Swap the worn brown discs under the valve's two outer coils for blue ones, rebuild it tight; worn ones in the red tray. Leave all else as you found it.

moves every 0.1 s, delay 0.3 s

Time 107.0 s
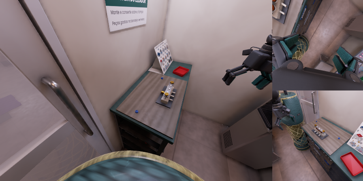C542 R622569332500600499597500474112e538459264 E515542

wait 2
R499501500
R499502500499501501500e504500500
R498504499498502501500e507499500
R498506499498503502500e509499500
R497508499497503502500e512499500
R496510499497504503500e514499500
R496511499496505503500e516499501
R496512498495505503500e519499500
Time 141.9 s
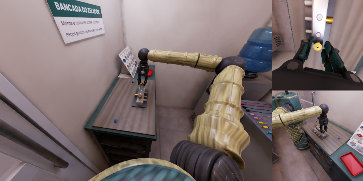C539 R513609413500600500412500547037e622552359 E466538

R500500500500553500500
R500500500500553500500
R499499499499553500500e499497500
R499499499499553500500
R500499500500552500500
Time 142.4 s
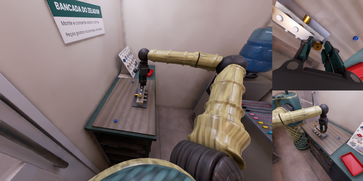C539 R513609413500600500490500599037e622551359 E466538

R500499499500553500500e500497499
R499499499499553500500
R499500499499553500500
R499500500500553500500e500497499
R500499499500552500500
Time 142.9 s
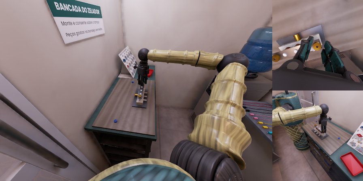C539 R513609413500600501577500564037e621549358 E466538

R500499499500553500500
R499499500500552500500e499495499
R499500499499552500500
R500500499499552500500e500497499
R500499500500553500500
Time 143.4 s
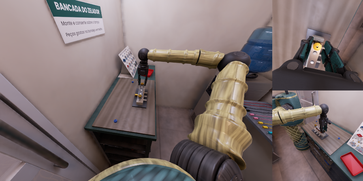C539 R513609413500600500596500472037e621546358 E466538

R499500500500553500500e500496499
R499499499500545500500
R500499499500534500500
R500499499500521500500
R499500499500509500500
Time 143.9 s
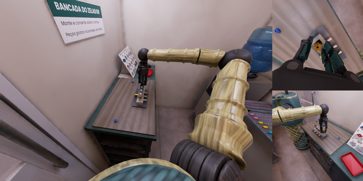C539 R513609413500600500530500405037e620544358 E466538

hold
R499499500500500500475
R500499500
hold
hold
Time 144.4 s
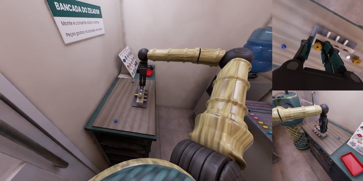C539 R513609413500600500496500400037e620542357 E466538

hold
hold
R500500500500488500500
R500500500500475500500e502506501
R500500500501462500500
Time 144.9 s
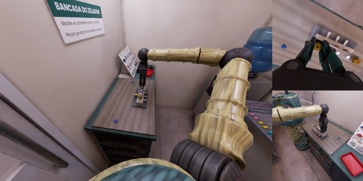C539 R513609413500600500496500400022e620542357 E466538

R500500500501453500500
R500500500501449500500e501506501
R500500500501448500500
R500500500501447500500e502507501
R500500500501446500500
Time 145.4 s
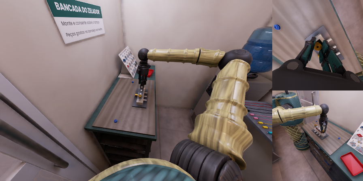C538 R513609413500600500555500416022e620544358 E466538

R500500500501447500500
R500500500501448500500e502507501
R500500500501448500500
R500500500501447500500
R500500500501447500500
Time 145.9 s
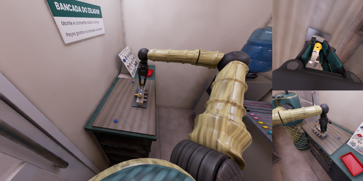C539 R513609413500600500599500489022e621546358 E466538

R500500500501447500500e501506501
R500500500501448500500
R500500500501448500500
R500500500501448500500
R500500500501447500500e501506501
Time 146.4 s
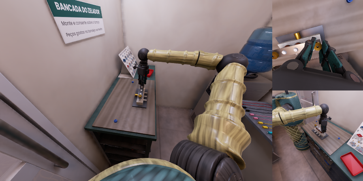C538 R513609413500600500556500583022e621549359 E466538

R500500500501447500500
R500500500501447500500
R500500500501447500500
R500500500501447500500e502506500
R500500500501447500500
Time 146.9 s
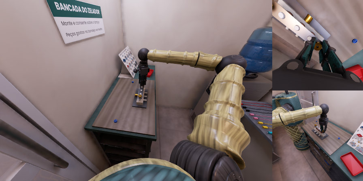C539 R513609413500600500463500593022e621551359 E466538

R500499500501447500500
R500499500501448501500
R500500500501448501500e502505500
R500499500501448500500
R500499500501448500500
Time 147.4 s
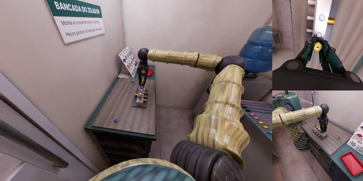C539 R513608413500600500402501521022e621552360 E466538

R500499500501447500500
R500499500501454500500e502505500
R500500500501465500500
R500500500501479500500
R500500500500491500515
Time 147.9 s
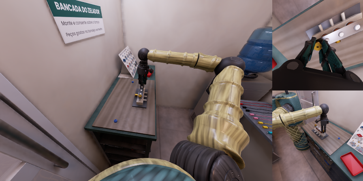C538 R513609413500600500427500432022e622553360 E466538

hold
hold
R499499499501501500500
hold
hold
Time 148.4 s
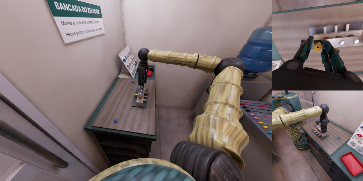C539 R513609413500600500447500415037e622554360 E466538

hold
R500499499500513500500
R500499499500527500500
R499499499500538500500
R499500500500547500500e500499500
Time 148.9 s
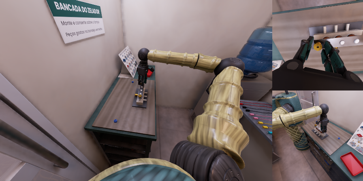C539 R513609413500600500445500417037e622554360 E466538

R499500500499550500500
R500500499499551500500
R500499499500551500500
R500499499500551500500e501500499
R499499500500551500500
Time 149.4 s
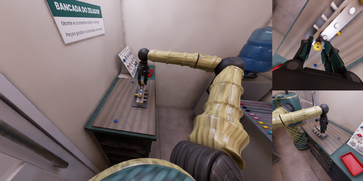C539 R513609413500600500402500481037e622553360 E466538

R499500500500550500500
R499499500500551500500
R500499499500551500500e500499500
R500499499499550500500
R500500499499543500500
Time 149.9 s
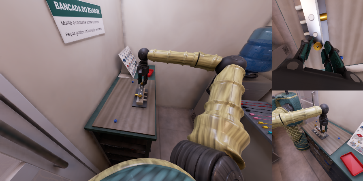C539 R513609413500600500427500568037e621552359 E466538

R499500500500533500500
R499499499500519500500
hold
hold
R500500500500500500475
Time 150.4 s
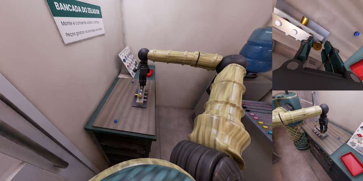C539 R513609413500600500495500600037e621550359 E466538

hold
hold
hold
hold
hold
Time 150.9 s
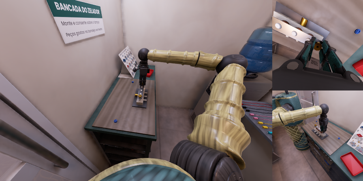C539 R513609413500600500497500600022e621550359 E466538

R499499500501487500500
R499499500501473500500e500504501
R500499500501460500500
R500498500501453500500
R500498500501450500500
R500498500501449500500e500504501
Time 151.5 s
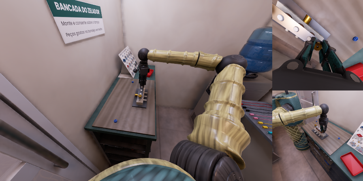C539 R513609413500600500471500596022e621551359 E466538

R500498500501449500500
R500497500501449500500
R500497500501449500500
R500497500501449500500e502504500
R500496500501450501500
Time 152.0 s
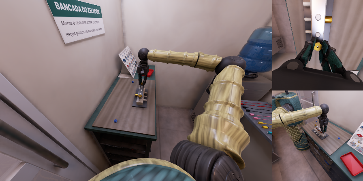C539 R513609413500600499406500533022e622552359 E466538

R500496500501449501500
R500496500501450500500
R500496500501457500500e500504501
R499499499501467500500
R499500499500481500500
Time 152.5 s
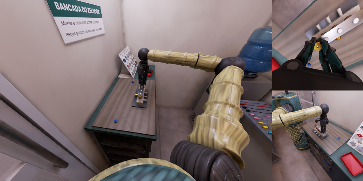C539 R513608413500600500418500443022e622553360 E466538

hold
R500499499500499500500
hold
hold
R499495500
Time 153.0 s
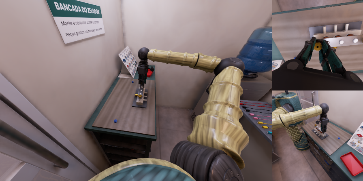C539 R513608413500600500447500415022e622554360 E466538

R498490500500502500500
R494488502500510500500
R487489506500520500500
R476493511500534500500
R469498514500546500500e470481515
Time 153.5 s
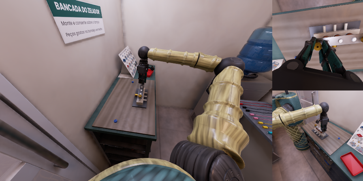C539 R513605413500600500445500417022e622554360 E466538

R468504515500551500500e470484515
R471511514500552500500e473487513
R476520511500552500500e476490511
R480527509501553500500e479495510
R482531508501553501500e482498509
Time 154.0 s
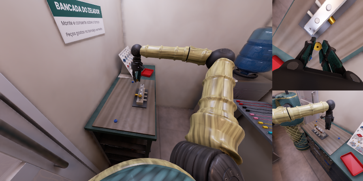C539 R500605420500600500403500477022e609545366 E466538

R483531507500549501500e481498509
R486530506500541501500e484500508
R491527505500530500500e488503507
R496520502500516500500
R499515499
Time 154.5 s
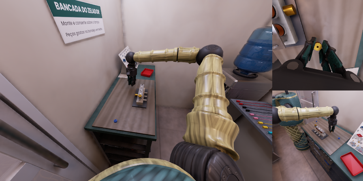C539 R489620425500600500424500565022e597542372 E466538

R500510499
R500506499
hold
hold
R499500499
